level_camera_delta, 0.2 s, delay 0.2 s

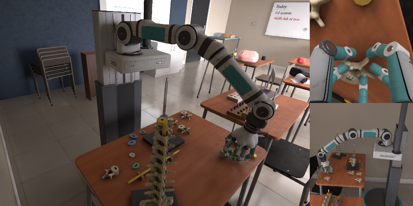R 378 546 624, -19 98 9, -68 -6 -73, 39, tips 0 -28 143, 26 -9 143, 14 19 142, -14 27 144, -27 -14 145. Base. Camera 574, 2 44 90, 100 -5 0

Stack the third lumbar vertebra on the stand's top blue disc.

R499463500500500500485t500500500i497501498m500500500r501491497l505507497 B500500500
